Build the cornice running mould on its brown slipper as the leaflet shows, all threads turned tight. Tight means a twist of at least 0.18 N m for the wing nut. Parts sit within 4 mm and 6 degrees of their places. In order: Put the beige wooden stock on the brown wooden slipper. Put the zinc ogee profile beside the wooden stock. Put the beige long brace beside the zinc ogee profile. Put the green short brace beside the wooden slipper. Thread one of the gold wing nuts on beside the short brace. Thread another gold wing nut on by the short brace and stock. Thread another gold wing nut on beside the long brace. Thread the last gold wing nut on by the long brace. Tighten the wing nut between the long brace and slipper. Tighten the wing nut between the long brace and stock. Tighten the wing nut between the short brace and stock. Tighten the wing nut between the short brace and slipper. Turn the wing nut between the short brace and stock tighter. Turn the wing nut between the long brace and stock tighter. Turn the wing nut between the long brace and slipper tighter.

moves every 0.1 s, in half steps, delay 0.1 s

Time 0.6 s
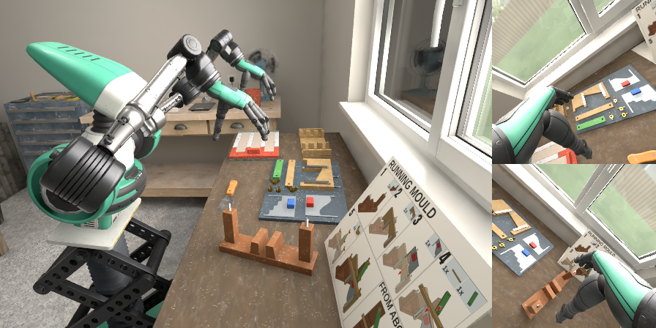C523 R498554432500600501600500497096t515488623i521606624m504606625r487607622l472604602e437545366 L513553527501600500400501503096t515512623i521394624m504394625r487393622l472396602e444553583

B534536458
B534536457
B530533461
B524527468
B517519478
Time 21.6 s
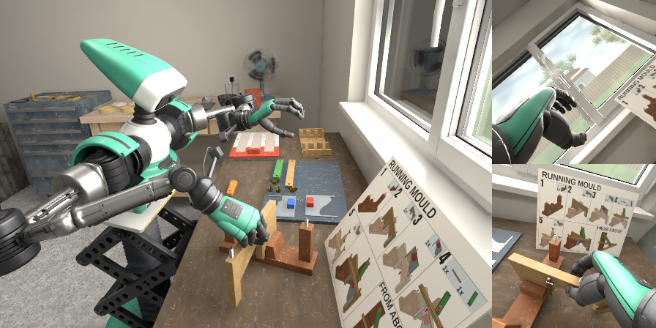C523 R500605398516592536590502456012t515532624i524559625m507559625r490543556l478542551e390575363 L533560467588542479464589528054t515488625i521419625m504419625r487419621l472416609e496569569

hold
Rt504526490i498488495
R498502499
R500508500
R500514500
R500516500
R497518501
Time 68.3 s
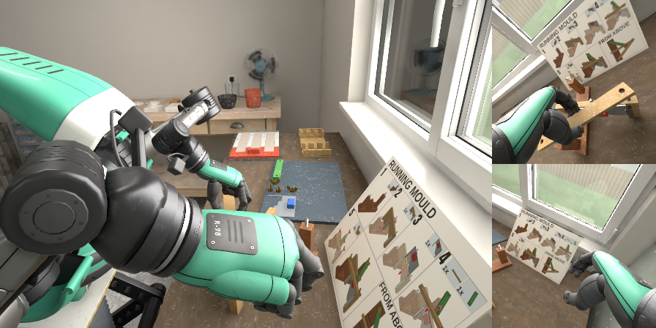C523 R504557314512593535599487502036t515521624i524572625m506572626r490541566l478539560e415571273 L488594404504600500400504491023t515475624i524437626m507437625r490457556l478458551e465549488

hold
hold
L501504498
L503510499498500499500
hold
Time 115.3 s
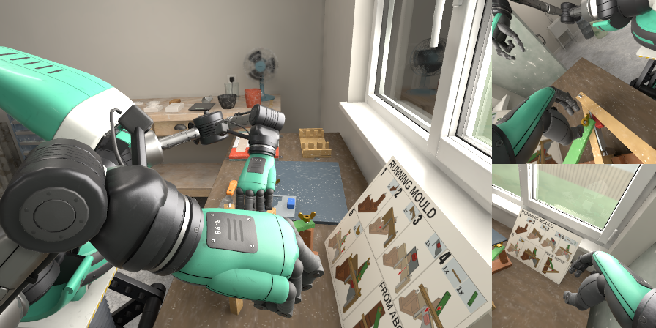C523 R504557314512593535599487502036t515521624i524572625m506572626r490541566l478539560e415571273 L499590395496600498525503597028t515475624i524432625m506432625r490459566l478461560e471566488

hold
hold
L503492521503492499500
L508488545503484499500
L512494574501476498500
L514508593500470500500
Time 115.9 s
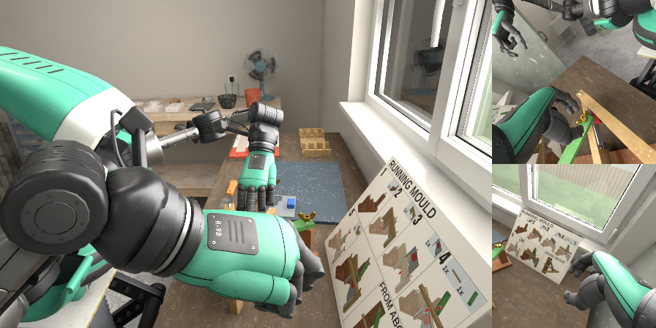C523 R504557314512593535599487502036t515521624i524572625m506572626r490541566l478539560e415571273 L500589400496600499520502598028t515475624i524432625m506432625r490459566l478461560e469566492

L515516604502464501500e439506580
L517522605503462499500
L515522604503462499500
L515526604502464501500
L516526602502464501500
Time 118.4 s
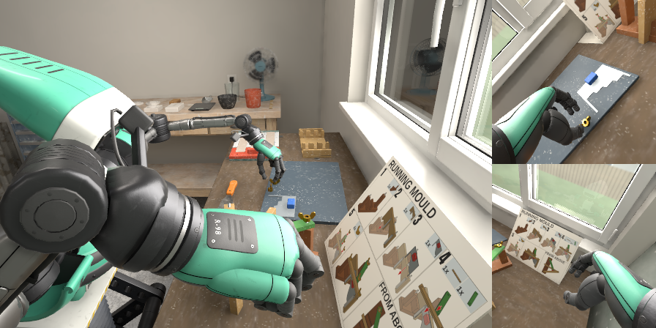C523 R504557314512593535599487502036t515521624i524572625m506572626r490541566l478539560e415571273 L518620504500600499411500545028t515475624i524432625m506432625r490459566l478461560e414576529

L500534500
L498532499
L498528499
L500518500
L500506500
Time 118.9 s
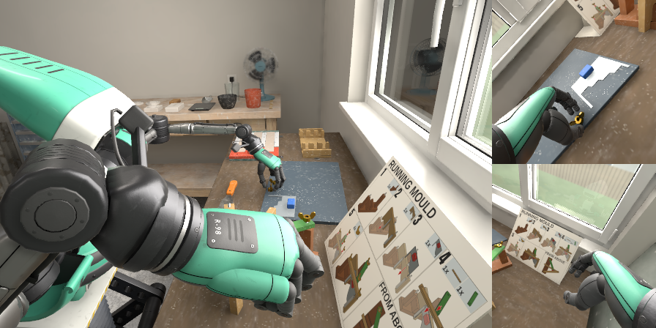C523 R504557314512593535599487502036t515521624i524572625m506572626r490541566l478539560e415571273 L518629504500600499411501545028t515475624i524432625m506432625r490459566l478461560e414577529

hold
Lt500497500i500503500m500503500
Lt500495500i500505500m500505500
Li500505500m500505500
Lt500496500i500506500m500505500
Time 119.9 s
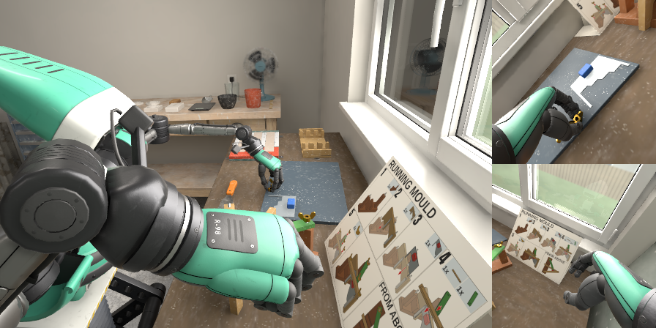C523 R504557314512593535599487502036t515521624i524572625m506572626r490541566l478539560e415571273 L518630504501600499411501545011t515469625i524442626m506443626r490459566l478461560e414577529

Lt501492498i499505498m500502498r500500499l501500499
Lt501491498r500500497l501500497
hold
Lr500500497
Lm500503499r500500497l500500498
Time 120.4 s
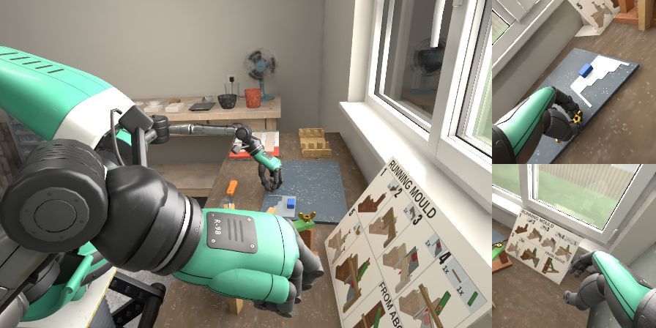C523 R504557314512593535599487502036t515521624i524572625m506572626r490541566l478539560e415571273 L518630504501600499411501545010t515468625i524443626m507442625r490460563l479461557e414577529

Ll500500498
L500498500t500492498r500500497l500499498
L500490500r500499498l501499498
L500480500r500499498
L500466500l500499498
L500456500
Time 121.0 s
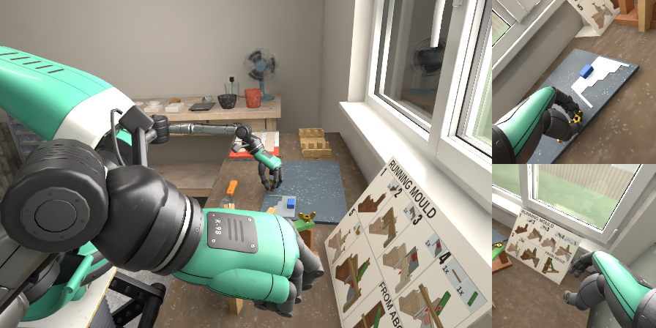C523 R504557315512593535599487502036t515521624i524572625m506572626r490541566l478539560e415571273 L518628504500600499411501545010t515468625i524443626m507442625r490459559l479460554e414577529

L500454500r499499499
L500458500
L500474500
hold
hold
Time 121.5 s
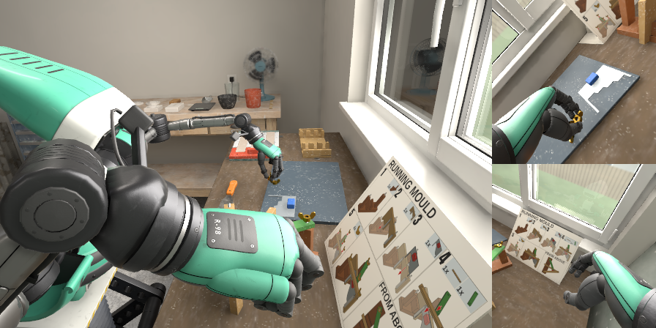C523 R504557314512593535599487502036t515521624i524572625m506572626r490541566l478539560e415571273 L518618504501600499411501545010t515467625i524443626m507442625r490458558l478459552e414576529

L500500500
L500498496
L495490478500506500500
L492482456500512500500
L488474431500516500500
L486466412500520500500
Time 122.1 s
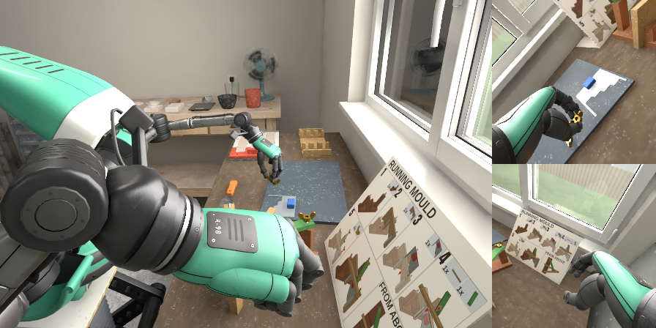C523 R504557315512593535599487502036t515521624i524572625m506572626r490541566l478539560e415571273 L517616499501600499413501549010t515467625i524443626m507442625r490458558l478459552e415576529

L483462404500524500500
L483462399500526500500
L481464399500526500500e535488496
L481464399500524500500t502492498
L481464399500524500500
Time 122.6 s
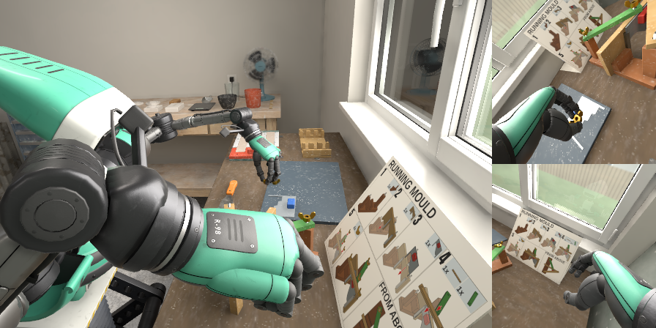C523 R504557314512593535599487502036t515521624i524572625m506572626r490541566l478539560e415571273 L512607474501600500425501566010t515467625i524443626m507442625r490458558l478459552e421575528

L480466396500526500500
L481466399500526500500
L481466399498524499500
L482468397497524501500
L480470396499526502500e564480466
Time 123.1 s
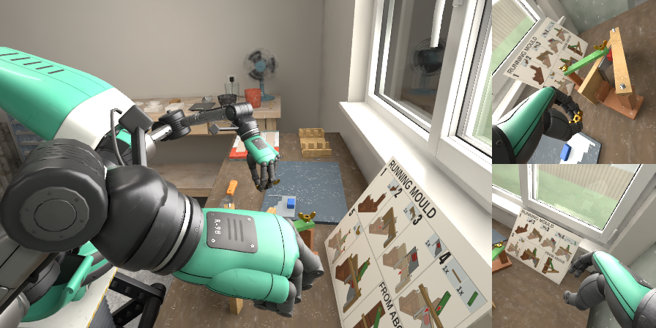C523 R504557314512593535599487502036t515521624i524572625m506572626r490541566l478539560e415571273 L507598447501600500441501581010t516468625i524443626m507443625r490458558l478459552e435572523

L480472396500526500500e565476460
L479474398498524499500e563476454
L477476397498524499500
L477476397500526500500
L478478395500526500500
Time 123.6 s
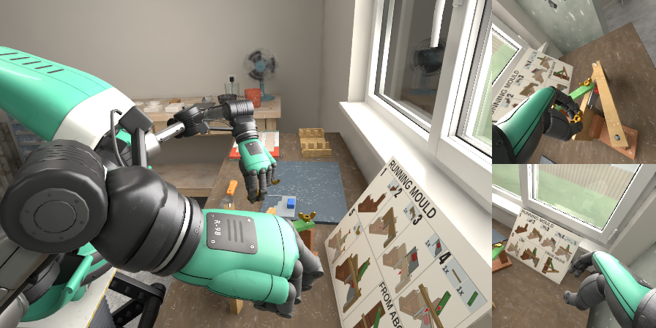C523 R504557314512593535599487502036t515521624i524572625m506572626r490541566l478539560e415571273 L501590417501600500464500593010t516468625i524443626m507443625r490458558l478459552e456565508

L476484394498526499500
L476490396498524499500e552480427
L474496395498524499500
L472510399498524499500t500492497
L471526410500522500500
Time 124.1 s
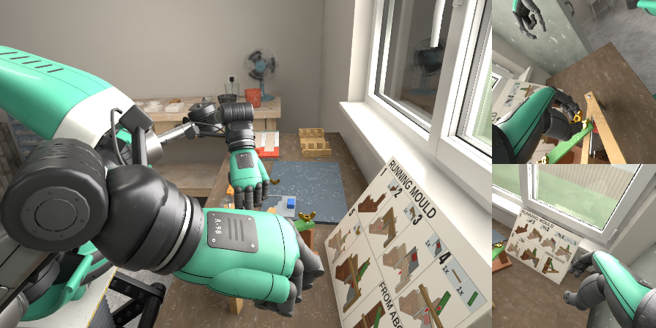C523 R504557314512593535599487502036t515521624i524572625m506572626r490541566l478539560e415571273 L495587392501600500484500599010t516468625i524443626m507443625r490458558l478459552e468562492

L477536436500514500500
L482540463498508499500e511512481
L489526486
hold
hold
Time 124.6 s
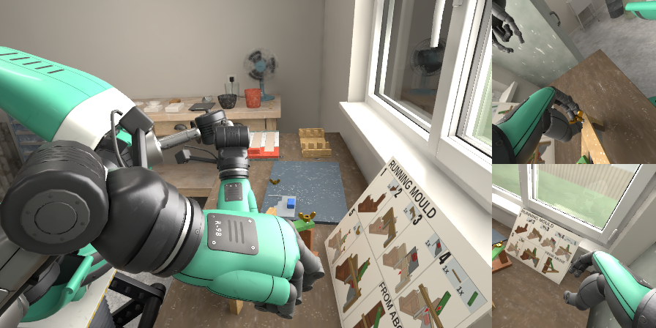C523 R504557314511593535599487502036t515521624i524572625m506572626r490541566l478539560e415571273 L490596377501600500496500600010t515467624i524443626m507443625r490458558l478459552e473564481

hold
L502504501494500504500
L504508502489500506500
L503510504490500507500
L501512503494500504500
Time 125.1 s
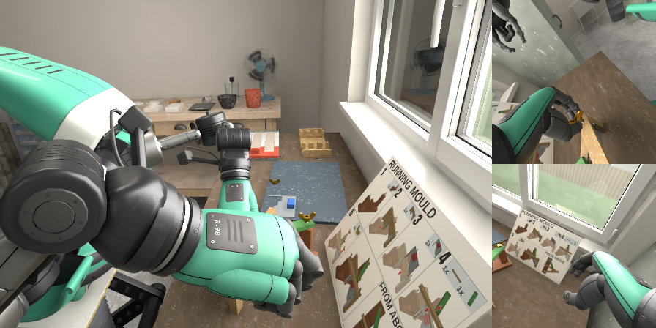C523 R504557314512593535599487502036t515521624i524572625m506572626r490541566l478539560e415571273 L490596376499600496496504600010t515467624i524443626m507443625r490458558l478459552e473566483

L500514500
L498514499
hold
L500504500500502500500
L500502500500512500500
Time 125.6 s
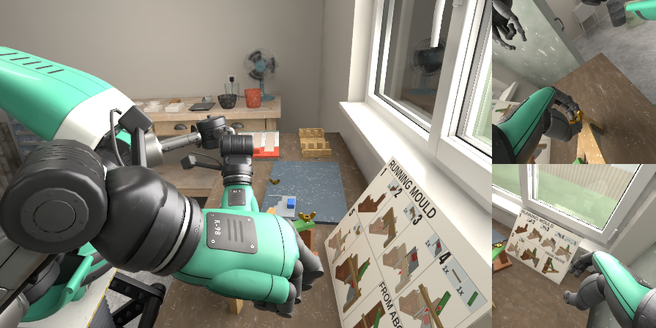C523 R504557314512593535599487502036t515521624i524572625m506572626r490541566l478539560e415571273 L490599377497600493496507600009t515467624i524442626m507443625r490458558l478459552e473569484

L500502500500524500500
L500502500500532500500
L500502500500536500500
L500502500500536500500t500493499i498506498e510510474
L502502501500534500500
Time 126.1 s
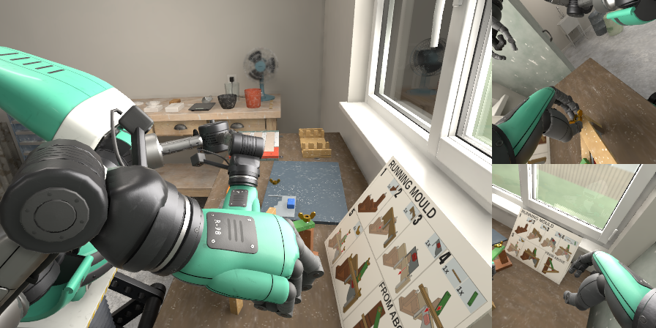C523 R504557314512593535599487502036t515521624i524572625m506572626r490541566l478539560e415571273 L490599377496600493520507598009t516467624i524442626m507443625r490458558l478459552e475573479

L500502500500528500500
L500502500502522501500
hold
L502502501500506500500
hold
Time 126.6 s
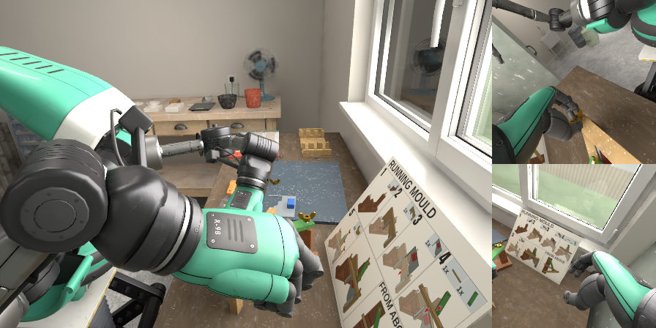C523 R504557314512593535599487502036t515521624i524572625m506572626r490541566l478539560e415571273 L490599377494600495538507592009t516467624i524442626m507443625r490458558l478459552e476574475

hold
Lt499495499i499505499m500502500
Lt500498500i500502500m500501500
Lt500501500i500499500m500499500
Lt500501500
Lt500502500i500498500m500498500
Lt500503500i500498500m500497500
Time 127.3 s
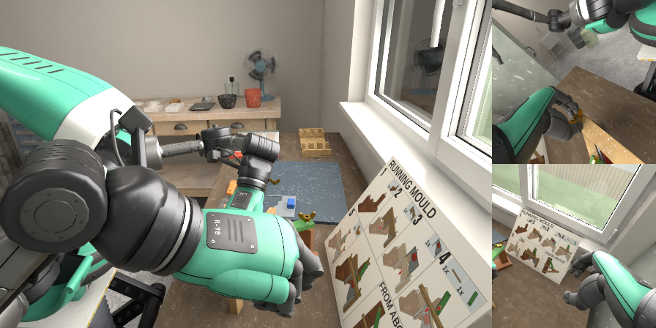C523 R504557314512593535599487502036t515521624i524572625m506572626r490541566l478539560e415571273 L490599377494600495539507592012t516468625i524440626m507442625r490458558l478459552e476574475

Lt500506500i500493500m500493500r500500501l500500501
Li499492499m500491500r500501504l500500503
Lt499503500m500494500r500501504l500500503
Li500498499r500500504l501502505
Lr500499503l501502503
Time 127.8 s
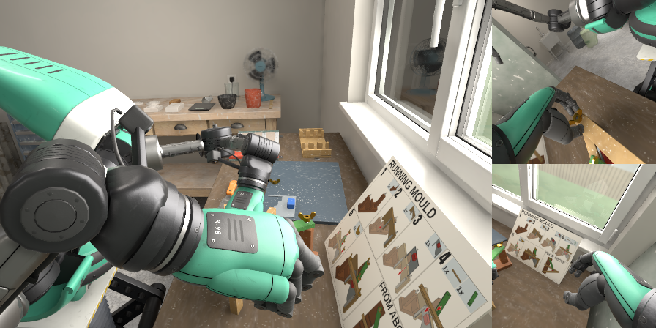C523 R504557314512593535599487502036t515521624i524572625m506572626r490541566l478539560e415571273 L490599377494600495539507592027t516474625i523432626m507433625r490459561l478459555e476574475

Lr500500502l501501503
L498496499r500500502
L498482499
L500466500r500501501l500500501
L499458502r500501501
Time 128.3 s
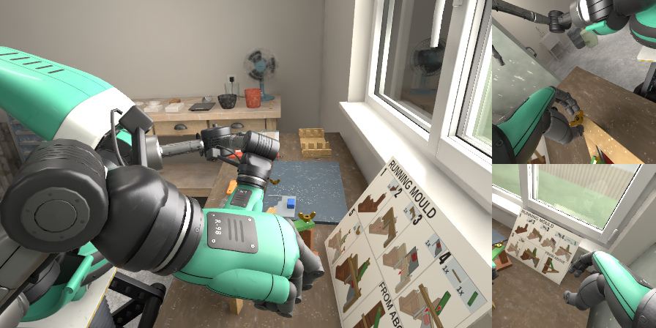C523 R504557314512593535599487502036t515521624i524572625m506572626r490541566l478539560e415571273 L490597376494600494539507592027t515474625i524432625m507432625r490459565l479461559e476574475

L499460502
L500474500
hold
hold
hold
hold
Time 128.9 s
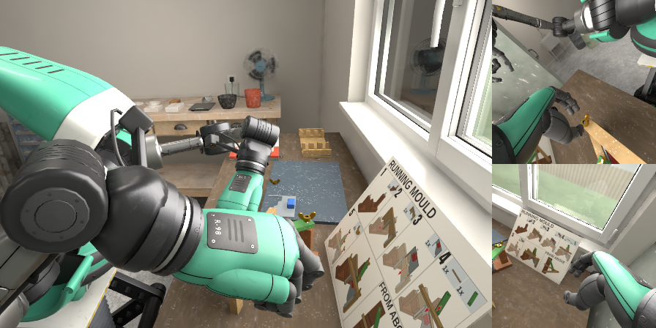C523 R504557314512593535599487502036t515521624i524572625m506572626r490541566l478539560e415571273 L490590377494600495539507592027t515474625i524432625m507432625r490460566l478461560e477571474

L503488517501498498500e495488515
L508476539501496498500e490484531
L514480568502492501500e483494551
L520492591502490501500e475504568
L522504605502490501500e466512577
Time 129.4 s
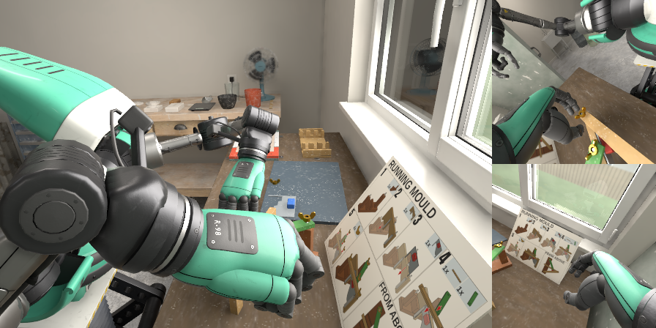C523 R504557314512593535599487502036t515521624i524572625m506572626r490541566l478539560e415571273 L493587387495600495535506593027t515474625i524432625m507432625r490460566l478461560e475569480

L522508605503490499500e463514575
L522512605503490499500e462514568
L523518603502490501500e459516565
L524518604502490501500e454514560
L523520603503490499500e452512557
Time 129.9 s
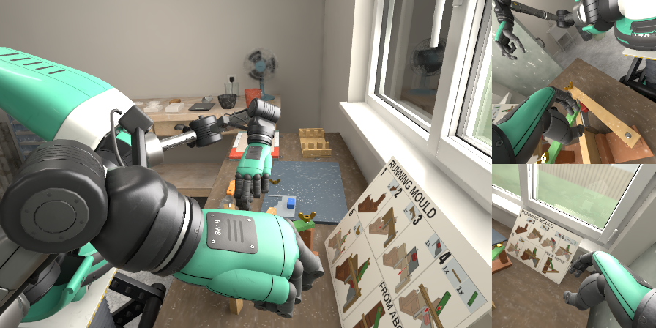C523 R504557314512593535599487502036t515521624i524572625m506572626r490541566l478539560e415571273 L499590415496600496526505596027t515474625i524432625m507432625r490460566l478461560e465573500

L522520605503490499500
L523524603503490499500
L524524604503490499500
L523524603503490499500
L523524603502490501500e460502530
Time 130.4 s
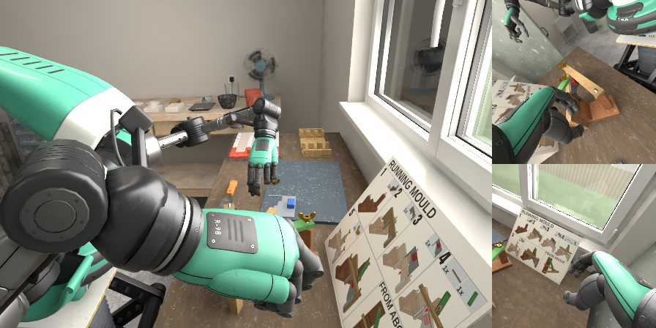C523 R504557314512593535599487502036t515521624i524572625m506572626r490541566l478539560e415571273 L506597445498600497516504599027t515474625i524432625m507432625r490460566l478461560e450577515

L523526601502490501500
L523526601503488499500
L523528601503488499500
L523528603503490499500
L523528601503490499500
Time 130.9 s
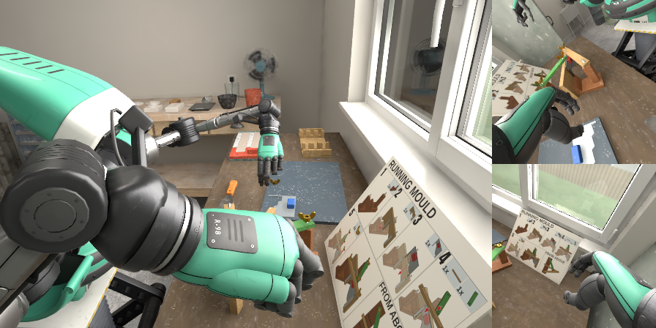C523 R504557314512593535599487502036t515521624i524572625m506572626r490541566l478539560e415571273 L512603469498600497507503600027t515474625i524432625m507432625r490460566l478461560e443578519

L522528600503490499500
L522530600503490499500e494496504
L522532600503490499500
L523530601503488499500
L522532599503488499500
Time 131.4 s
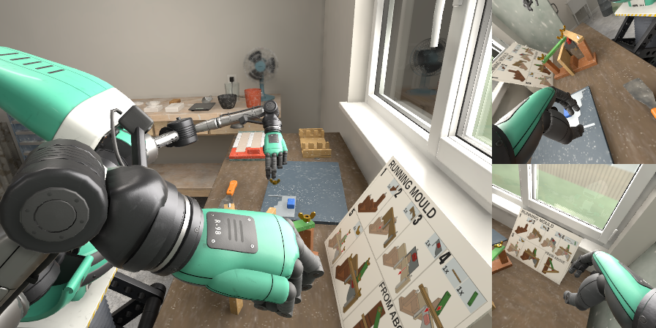C523 R504557314512593535599487502036t515521624i524572625m506572626r490541566l478539560e415571273 L519612499499600498496502600027t515474625i524432625m507432625r490460566l478461560e441579520

L521532593503490499500
L516530576503492499500
L512522554
L507512528503498499500
hold
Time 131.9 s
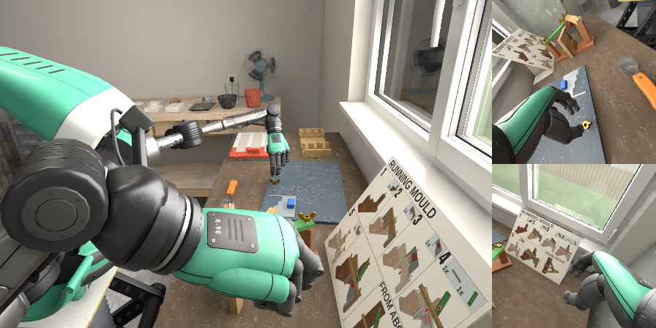C523 R504557315512593535599487502036t515521624i524572625m506572626r490541566l478539560e415571273 L522619517499600499490501599027t515474625i524432625m507432625r490460566l478461560e446580517

hold
hold
L502514501
L504530502
L503538499
